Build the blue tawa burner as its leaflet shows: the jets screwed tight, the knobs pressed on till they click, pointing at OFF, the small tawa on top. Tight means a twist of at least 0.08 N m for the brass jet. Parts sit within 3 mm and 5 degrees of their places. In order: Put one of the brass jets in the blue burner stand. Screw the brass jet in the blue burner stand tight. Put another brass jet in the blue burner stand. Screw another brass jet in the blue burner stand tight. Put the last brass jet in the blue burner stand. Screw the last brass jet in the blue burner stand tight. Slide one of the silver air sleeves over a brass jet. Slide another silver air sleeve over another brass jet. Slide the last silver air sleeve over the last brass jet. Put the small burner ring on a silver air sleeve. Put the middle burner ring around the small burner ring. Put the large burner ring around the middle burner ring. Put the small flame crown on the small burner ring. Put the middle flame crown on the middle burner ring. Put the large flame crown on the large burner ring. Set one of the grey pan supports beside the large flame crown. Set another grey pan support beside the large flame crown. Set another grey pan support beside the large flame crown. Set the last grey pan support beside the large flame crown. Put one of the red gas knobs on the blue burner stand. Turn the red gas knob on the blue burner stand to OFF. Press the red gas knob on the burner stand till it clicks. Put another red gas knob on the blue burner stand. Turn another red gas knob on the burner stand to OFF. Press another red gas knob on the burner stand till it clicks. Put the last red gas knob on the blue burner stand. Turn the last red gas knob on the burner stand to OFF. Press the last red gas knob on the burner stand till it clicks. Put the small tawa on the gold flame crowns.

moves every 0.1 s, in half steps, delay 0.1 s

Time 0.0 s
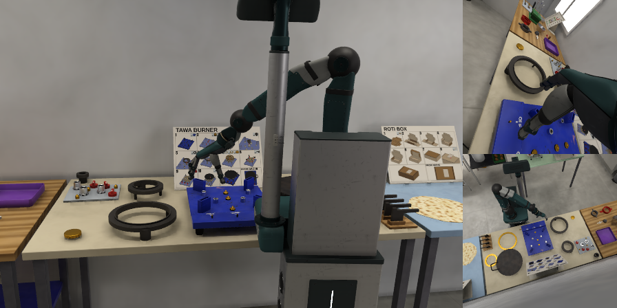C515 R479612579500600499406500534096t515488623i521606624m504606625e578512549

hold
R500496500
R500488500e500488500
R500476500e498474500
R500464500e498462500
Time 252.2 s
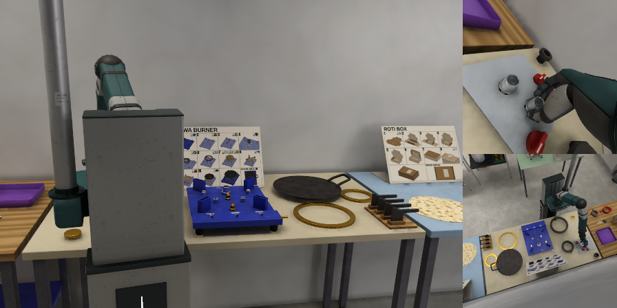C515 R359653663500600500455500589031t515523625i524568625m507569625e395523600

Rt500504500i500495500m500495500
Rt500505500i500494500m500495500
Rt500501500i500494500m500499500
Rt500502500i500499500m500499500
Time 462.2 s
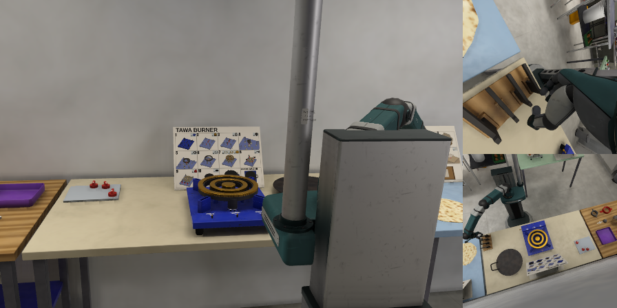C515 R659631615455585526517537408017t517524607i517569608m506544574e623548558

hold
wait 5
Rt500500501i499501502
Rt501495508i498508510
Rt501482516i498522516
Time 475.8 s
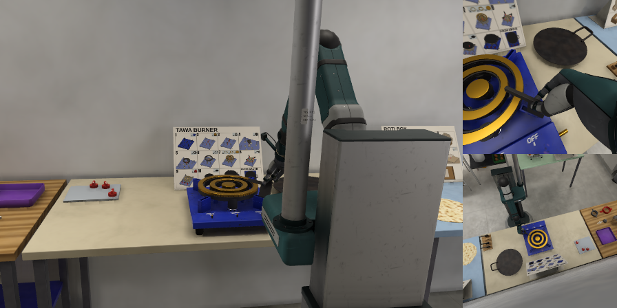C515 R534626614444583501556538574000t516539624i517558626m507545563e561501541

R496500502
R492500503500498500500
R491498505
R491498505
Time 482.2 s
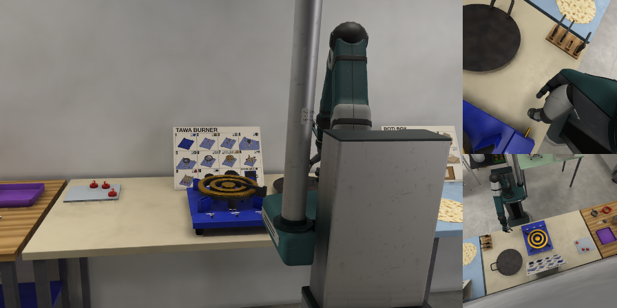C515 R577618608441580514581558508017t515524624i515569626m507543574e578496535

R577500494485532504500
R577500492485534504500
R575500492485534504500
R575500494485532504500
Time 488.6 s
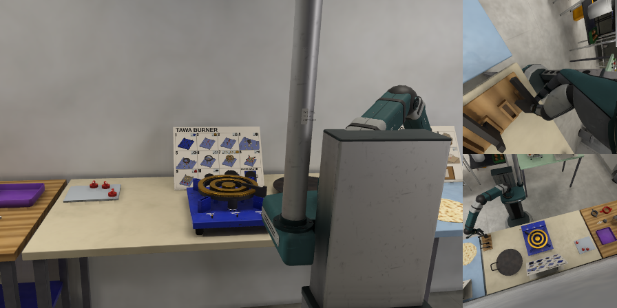C515 R661638602456585530515540409000t515534623i518553625m507545563e625538552

R500444500500498500500
R494418501502494500500t502509498i501490496
R483408506506486501500
R468430513510476503500
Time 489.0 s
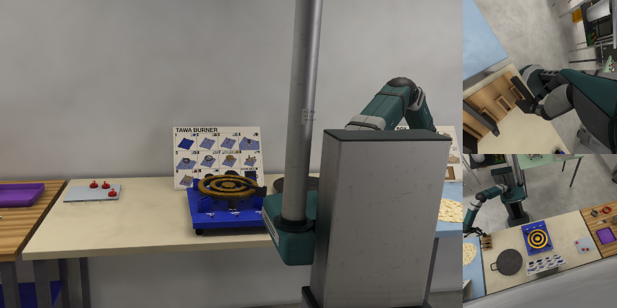C515 R660625603455584530517541411000t516534624i517553625m507545563e623532551

R458458520512468503500t500509497
R455482521512466503500i501491497
R455490521514466503500
R458496520514466501500t500508498
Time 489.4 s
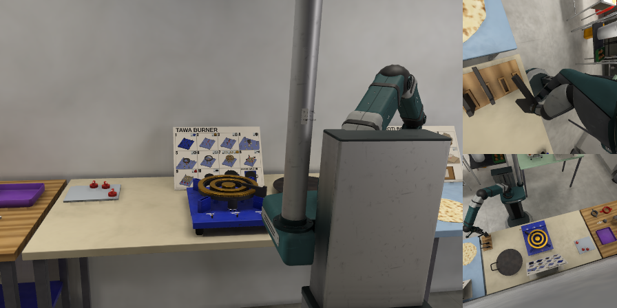C515 R649617607446580525539550422000t516534624i516554625m507545563e615522549

R455498521514464501500
R456500519512464503500
R456500519512464501500
R457500522512464501500
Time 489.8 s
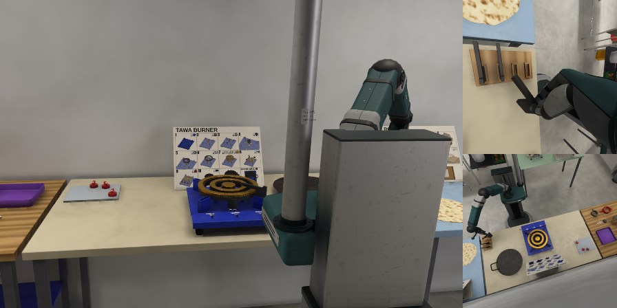C515 R640617611440578518555556438000t516534624i516554625m507545563e611520550

R457498522512464501500
R457498522510466501500
R456498519510466501500
R458498520510464501500
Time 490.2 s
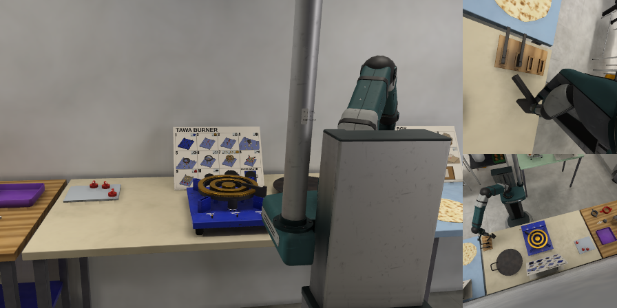C515 R630617616436576507568561459000t516534624i516554625m507545563e606517551

R455498521512464501500
R457498522510464499500
R455498521510464499500
R458500520510464499500
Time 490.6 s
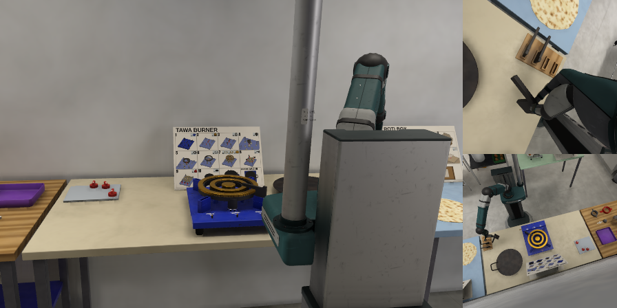C515 R620617620435576496576563484000t516534624i516554625m507545563e601516552

R455498521510464499500
R455498521510464499500
R455498521508464499500
R455498521508464499500
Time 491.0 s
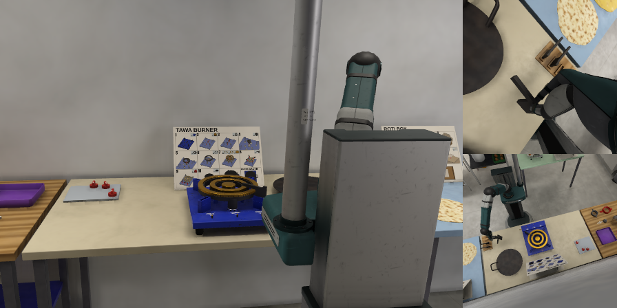C515 R609617625439577482577563512000t516534624i516554625m507545563e594515554

R455498521508464499500
R455498521508464499500
R453498521510464499500
R453498521510464497500
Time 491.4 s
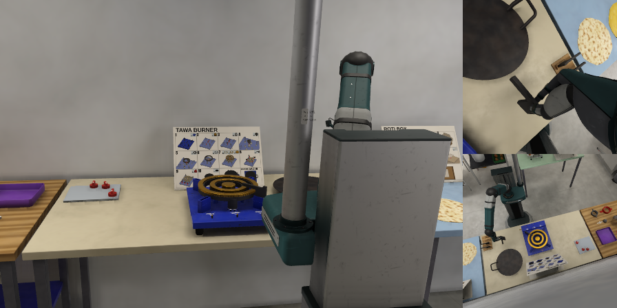C515 R600617629447579471571561537000t516534624i516554625m507545563e589515556

R453498521508464497500
R453496521508464497500
R453498521508466497500
R452498519508466497500
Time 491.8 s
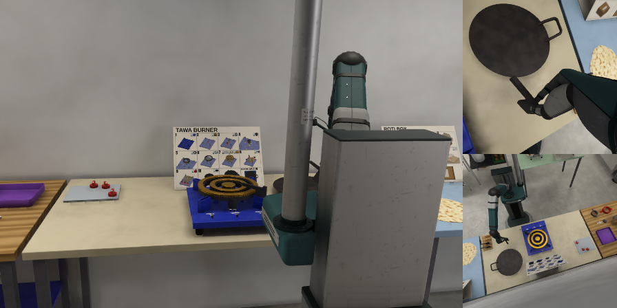C515 R591617633456582464560557556000t516534624i516554625m507545563e586515557

R452498521508464497500
R452498521508464497500
R452498521508464497500
R452498521508464497500
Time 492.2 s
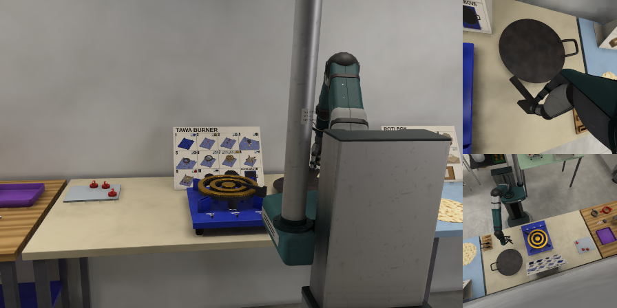C515 R580617638470586458542551575000t516534624i516554625m507545563e579516558

R450498519508464497500
R450498519511464495500
R450496521511464495500
R450496519509464495500
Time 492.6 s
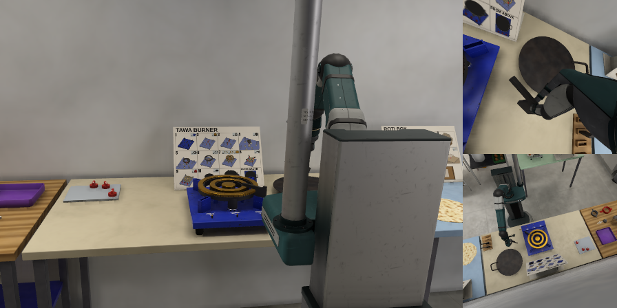C515 R570617643485590458521544587000t516534624i516554625m507545563e574517559

R450498519509464495500
R450500519509466495500
R448498519511466495500
R448498519511464495500
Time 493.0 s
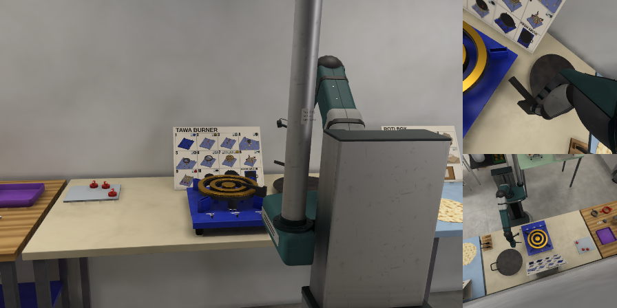C515 R562617646497592461502539592000t516534624i516554625m507545563e571518561

R448498519511464493500
R448498519511466493500
R448498517509466493500
R448498517511464493500
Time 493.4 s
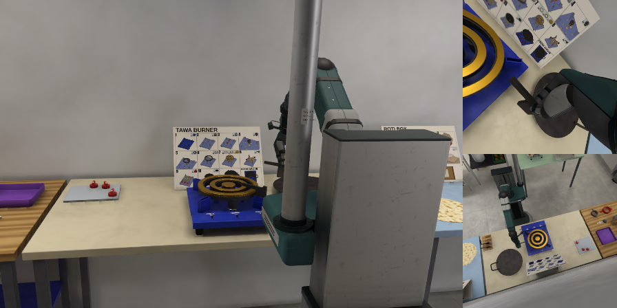C515 R550617651513595470476532592000t516534624i516554625m507545563e564521562

R448498519511466493500
R448498517511466493500
R448498517511466493500
R448498517511466491500
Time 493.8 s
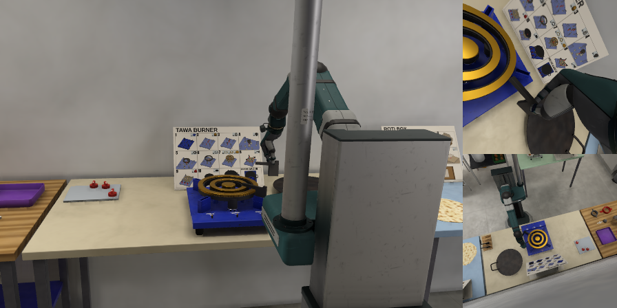C515 R541617655524595481457527586000t516534624i516554625m507545563e560523562

R448498517513466491500
R448500517513466491500
R448498517513466491500
R448500519513466491500
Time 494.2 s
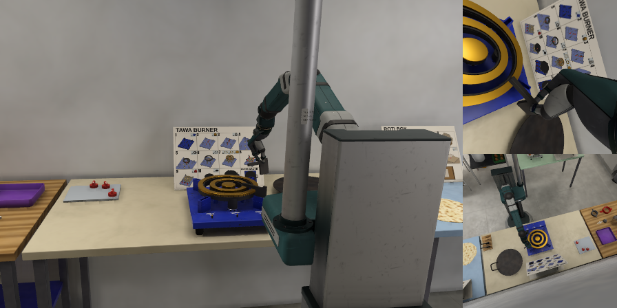C515 R530617660533594497438524575000t516534624i516554625m507545563e555525563

R446502516513466489500
R450506515513468491500
R454510515513472491500
R471520509509482495500
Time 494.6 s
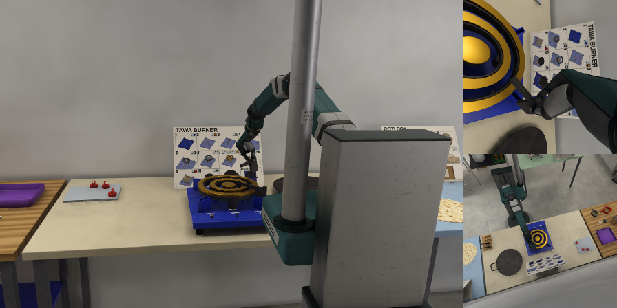C515 R520618664538591515423523560000t516534624i516553625m507545563e550529564

R488522503
R498514498500498500500
hold
R500498500
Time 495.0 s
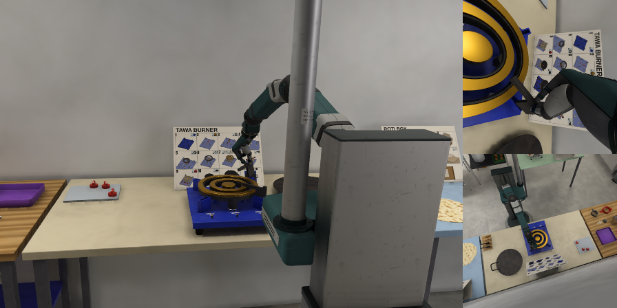C515 R517622665539590519420523556000t516534624i516553625m507545563e548532565

hold
hold
R498502500498502502500t499508497
R498506500498504502500
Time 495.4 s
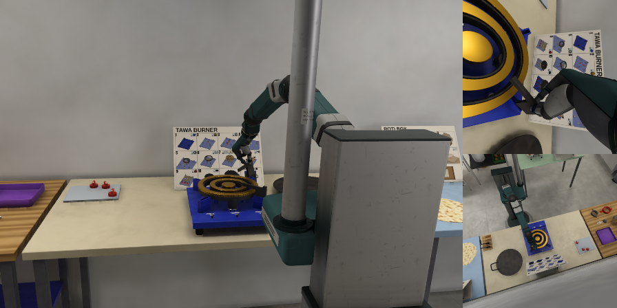C515 R517622665539590519420523556000t516534624i516553625m507545563e548533565

R498508500498506502500
R498508502496506504500
R498508502
R498508500498504502500
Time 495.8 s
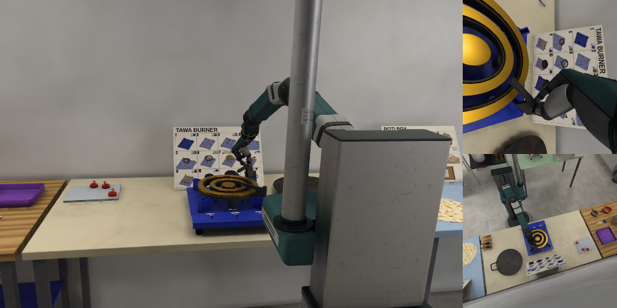C515 R516624665538591515422523559000t515534624i516553625m507545563e548535566

R498508500
R498508498500500500500
R496506498
R494506497
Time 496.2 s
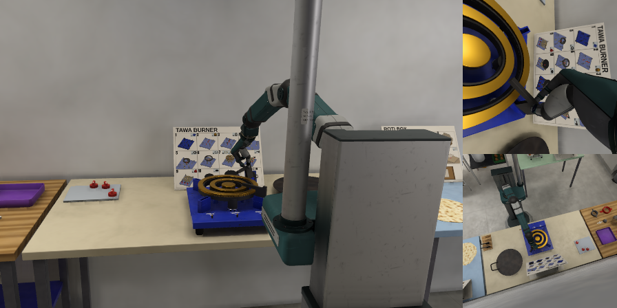C515 R516626665538591515423522559000t514534623i516553625m507545563e547536566

R492506499500498500500
R492506499
R492506495t503508498
R495506491
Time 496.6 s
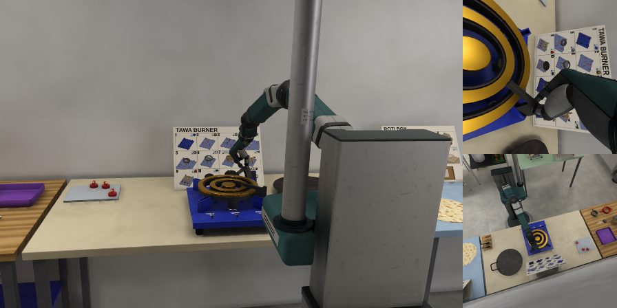C515 R514627665538591515422522558000t513535623i516554625m507545563e546537567

R499506490
R501508492
R505510492
R509512493
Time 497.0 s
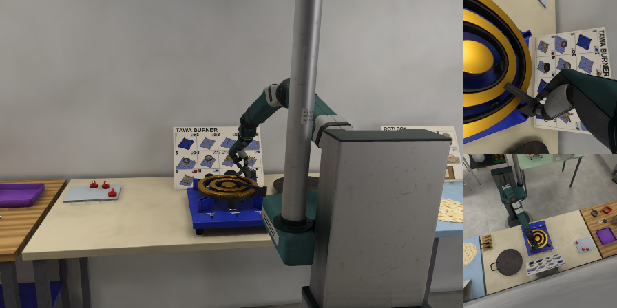C515 R513627664537592515422522558000t513535623i516554625m507545563e546536566

R511512493
R511512495
R512512497
R512510499498502500500
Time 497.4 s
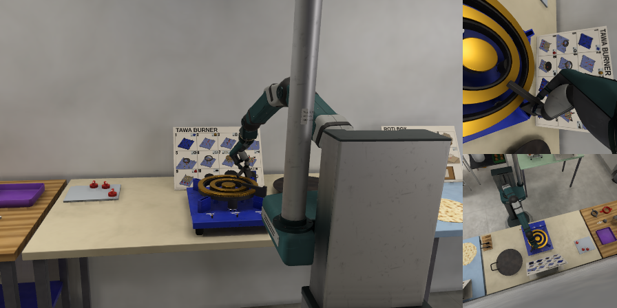C515 R515628663537591515422522558000t514535623i516554625m507545563e547535566

R514510501
R514510503
R512512503500502500500t504508498i502491497
R508512501
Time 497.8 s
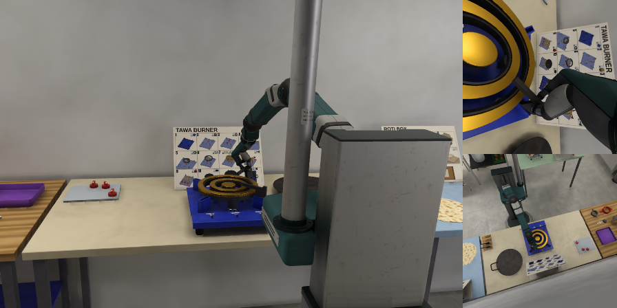C515 R517629664538591515423522559000t514534623i516554625m507545563e547535566

R506514499
R504516498
hold
hold
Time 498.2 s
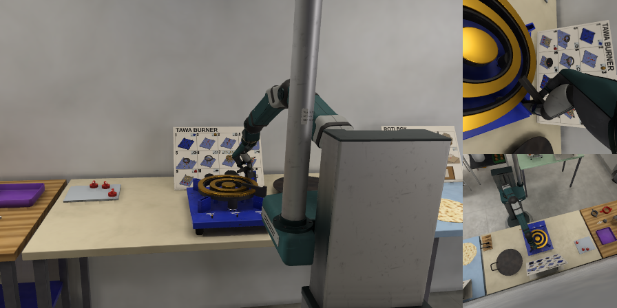C515 R517631664538591515423522560000t516535623i517554626m507545563e548536567

hold
R502502498t502509497i501489495
R502500498t502510497i501488495
R502496498
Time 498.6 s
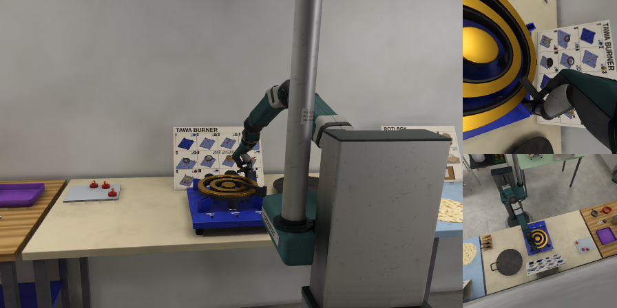C515 R517631664538591515423522560000t516535623i516554625m507545563e548536567

R500494498i502489496
R498494496
R496494496
hold
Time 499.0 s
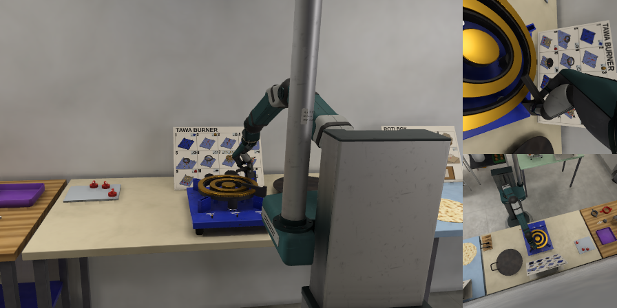C515 R517630663538592514423522560000t516535624i516554625m507545563e548536566

hold
R500496500
hold
hold
hold
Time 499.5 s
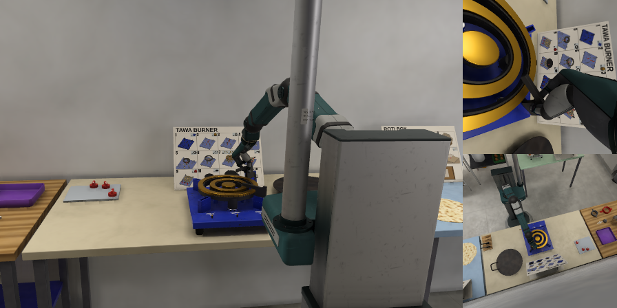C515 R517630663538592514423522560000t516535623i516554625m507545563e548535566

R500498502504496498500
R500498504508492497500
R500500502506492497500
R498502500504496498500
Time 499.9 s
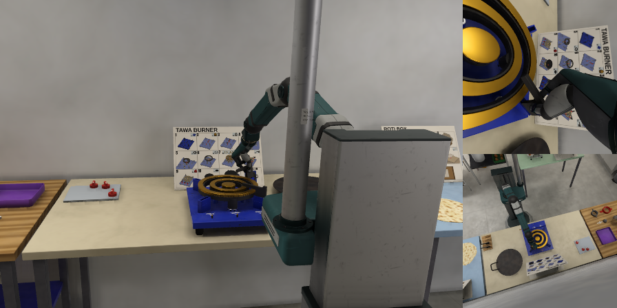C515 R517630664538591519421521557000t516535624i516554625m507545563e548534566

R498506498
R498504498
R496504498500498500500
R492502499
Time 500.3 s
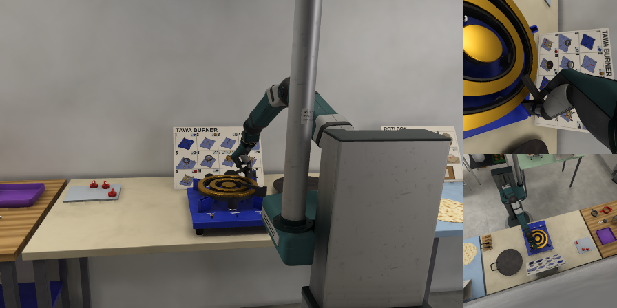C515 R516631664538590521420521556000t517535624i516554625m507545563e547535566

R492502499
R494502497
R494500495500498500500
R495500493
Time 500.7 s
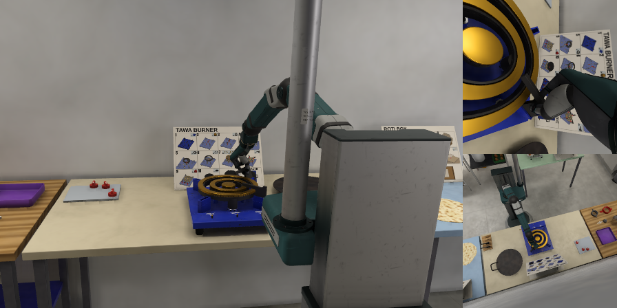C515 R515632663538590521420521556000t516535623i517554625m507545563e547535566

hold
hold
hold
R502502498
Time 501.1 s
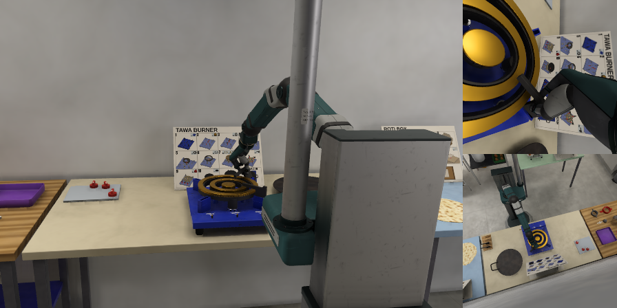C515 R515632663538590521419521555000t516535623i517554625m507545563e546535566

R504504496
R504506496
R506506497500502500500
R506508497t500510497
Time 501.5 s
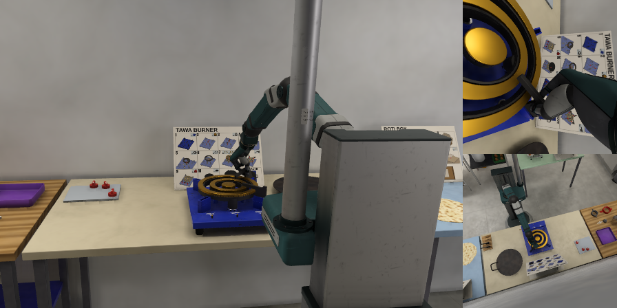C515 R515632662538590521419521556000t516535623i516554625m507545563e547535566

R506508497
R508506499
R508504503500502500500
R508504503
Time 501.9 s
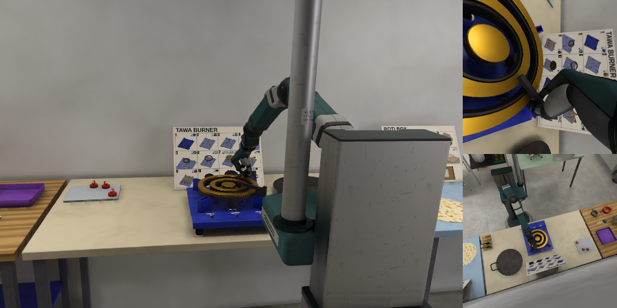C515 R517634662538590521420521556000t516534624i516554625m507545563e547535566

R506504503
R504506500
R502506500
R502504500
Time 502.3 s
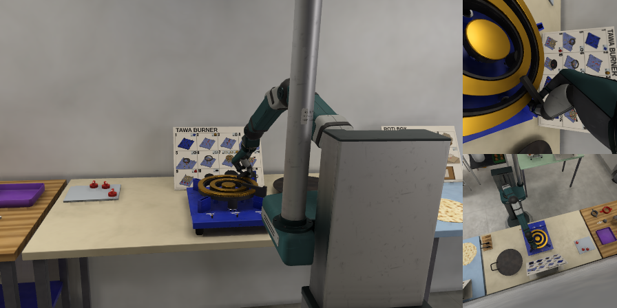C515 R517635662538590521420520557000t516534624i516554625m507545563e547536566

hold
hold
R500498500
hold
hold
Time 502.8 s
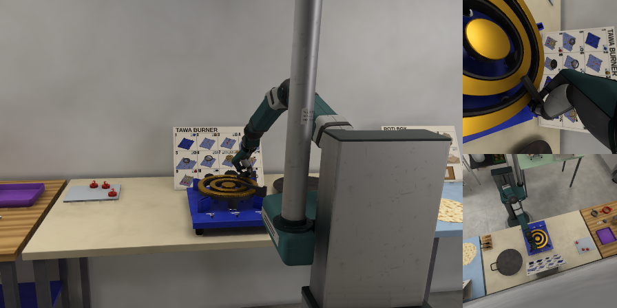C515 R517635663538590521420521557000t516534624i516554625m507545563e547536566

hold
R500498500
hold
hold
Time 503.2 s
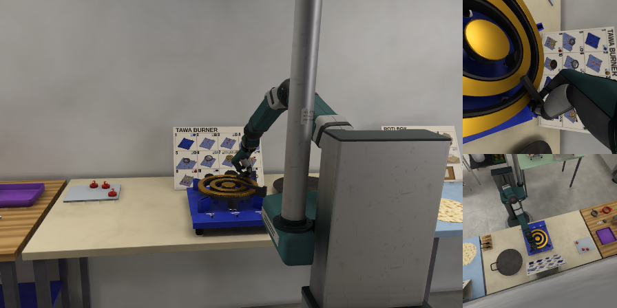C515 R517635663538590521420521557000t516534624i516553625m507545563e547536566

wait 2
R502500500t500506498i501494498
Rt500501500i500499500
Rt500498500i500502500
Rt500496500i499504500
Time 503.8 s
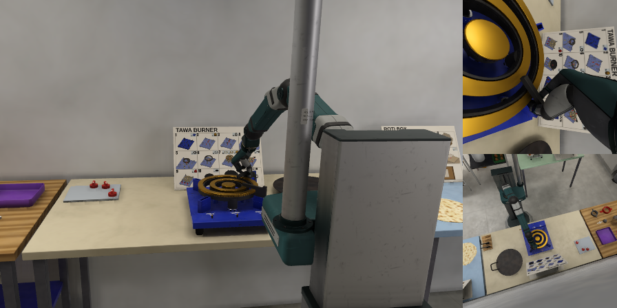C515 R517635663538590521420521557001t516533624i516555626m507545563e547536566

Rt500489500i499514499m500500502
Rt500489500i499515499m500499505
Rt500495500i500510500m500499504
Rm499499507
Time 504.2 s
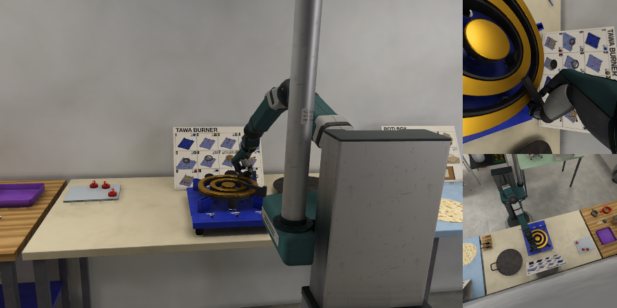C515 R517635663538590521420521557015t516524624i515566625m507544565e547536566

R500476500t500502500m499500506
R502436498m500500505
R515408496498502500500i499499500
R533404491498504500500m500500502
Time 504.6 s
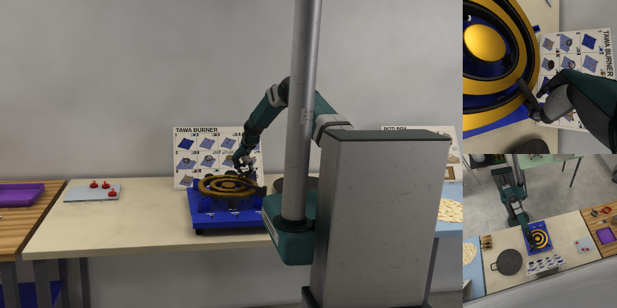C515 R517626662538590521420521557017t516524624i516569625m506543573e549529563

R558426488496508500500
R582458483496512498500
R601484479494514497500
R607496477494516497500
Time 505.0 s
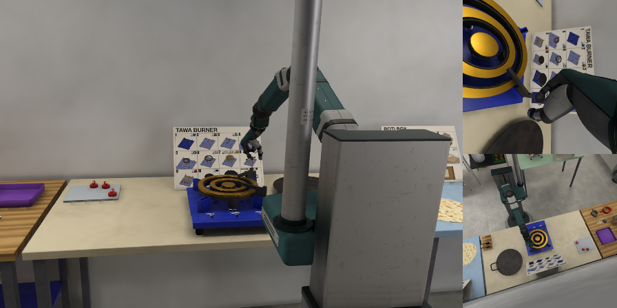C515 R529614660540590517424522561016t516525624i515569625m506543574e554520559

R607500477494516497500
R607500477494516497500
R609500477494518499500
R609498477494518499500
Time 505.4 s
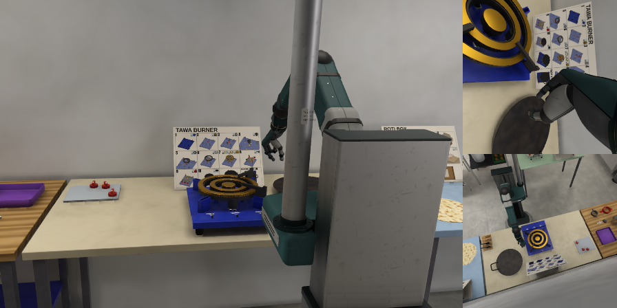C515 R551613654542590509431525568016t516525624i515569625m506543574e563514556

R609500477494518499500
R611500476494518499500
R609500475494518499500
R611498478494518499500
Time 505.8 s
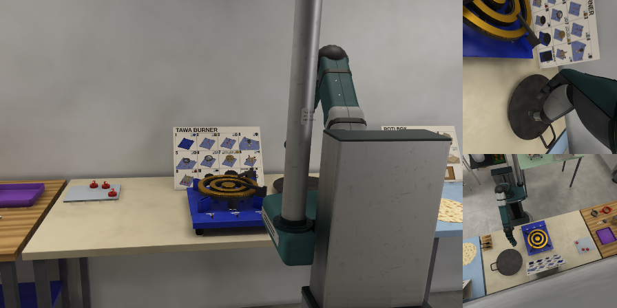C515 R576613648543590498443529577016t516525624i515569625m506543574e574510553

R611500478494518499500
R611500478494520499500
R609500475494520499500
R609498475494520499500
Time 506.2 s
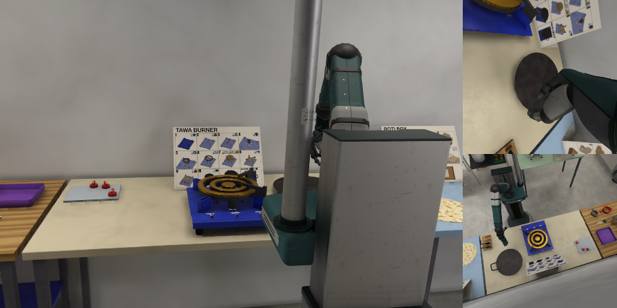C515 R599613642542590488454532583016t516525624i515569625m506543574e583509552

R611500476494520499500
R611500476494520499500
R609500475496518502500
R611498476496518502500
